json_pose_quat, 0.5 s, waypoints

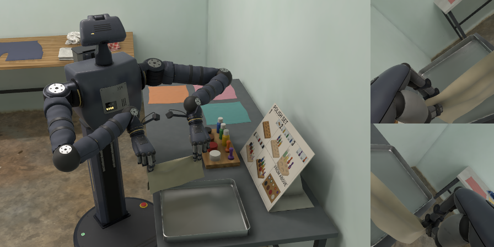R 430 -27 167, 17 -5 -98, 98 -11 17, 0, tips 11 40 123, 24 45 124, 5 53 123, -10 43 56, -22 42 51. L 483 164 165, 16 -5 -99, -90 41 -17, 0, tips 17 -35 124, 24 -49 125, 7 -48 126, -10 -43 56, -22 -42 51. Base. Camera 1489 -616 1070, -70 50 -50, 59 81 -1
{"right": {"position": [0.430, -0.027, 0.167], "rotation": [0.073, 0.743, 0.664, 0.047], "gripper": 0.000, "thumb": [0.011, 0.040, 0.123], "index": [0.024, 0.045, 0.124], "middle": [0.005, 0.053, 0.123], "ring": [-0.010, 0.043, 0.056], "little": [-0.022, 0.042, 0.051]}, "left": {"position": [0.483, 0.164, 0.165], "rotation": [0.056, -0.540, 0.837, -0.064], "gripper": 0.000, "thumb": [0.017, -0.035, 0.124], "index": [0.024, -0.049, 0.125], "middle": [0.007, -0.048, 0.126], "ring": [-0.010, -0.043, 0.056], "little": [-0.022, -0.042, 0.051]}, "base": [0.000, 0.000, 0.000]}

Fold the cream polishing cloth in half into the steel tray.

{"right": {"position": [0.439, -0.023, 0.168], "rotation": [0.073, 0.748, 0.657, 0.047], "thumb": [0.019, 0.071, 0.107], "index": [0.018, 0.030, 0.116], "middle": [0.005, 0.040, 0.116], "ring": [-0.011, 0.043, 0.056], "little": [-0.022, 0.041, 0.051]}, "left": {"position": [0.493, 0.167, 0.165], "rotation": [0.055, -0.533, 0.842, -0.064], "thumb": [0.018, -0.056, 0.116], "index": [0.020, -0.039, 0.121], "middle": [0.004, -0.037, 0.120], "little": [-0.021, -0.041, 0.051]}}
